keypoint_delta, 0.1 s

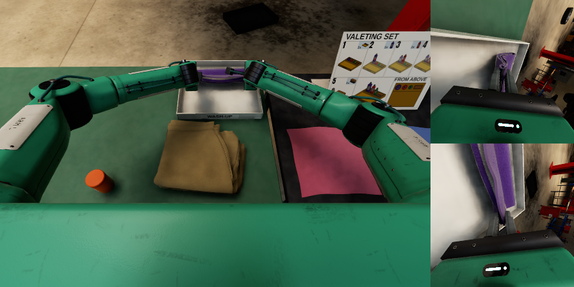R 142 629 698, 0 69 72, -1 -72 69, 15. L -98 629 694, -1 69 72, -2 -72 69, 12. Base. Head 0 60. Camera 1478, 0 87 49, 100 0 0

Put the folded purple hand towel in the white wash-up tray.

R500516485500498503500504497 L500516485500503497500497503 B500500500
